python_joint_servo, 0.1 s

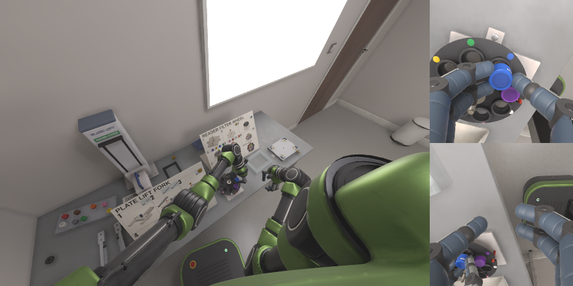R joints 52 -15 126 38 -85 133, 339 -412 916, 8 9 -99, -100 -4 -9, 30, tips 0 -24 146, 12 23 146, -12 23 146. L joints -49 42 43 39 -94 77, 429 -279 875, 0 0 -100, -87 -49 0, 16, tips 0 19 146, 12 -16 146, -12 -14 147. Torso joints 677. Base. Camera 106 -27 1678, 61 -21 -77, -32 -95 0
right.servo_j([0.901, -0.267, 2.198, 0.661, -1.479, 2.324])
right.gripper.move(0.030)
right.move_thumb(0.000, -0.024, 0.146)
right.move_index(0.012, 0.023, 0.146)
right.move_middle(-0.012, 0.023, 0.146)
left.servo_j([-0.848, 0.737, 0.748, 0.680, -1.636, 1.352])
left.gripper.move(0.016)
left.move_thumb(0.000, 0.019, 0.146)
left.move_index(0.012, -0.016, 0.146)
left.move_middle(-0.012, -0.014, 0.147)
torso.move(0.677)
base.move(0.000, 0.000, 0.000)

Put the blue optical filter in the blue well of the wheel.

right.move_middle(-0.012, 0.022, 0.146)
left.servo_j([-0.843, 0.721, 0.758, 0.682, -1.626, 1.338])
left.gripper.move(0.002)
left.move_thumb(0.000, 0.011, 0.144)
left.move_index(0.012, -0.010, 0.144)
left.move_middle(-0.012, -0.007, 0.144)
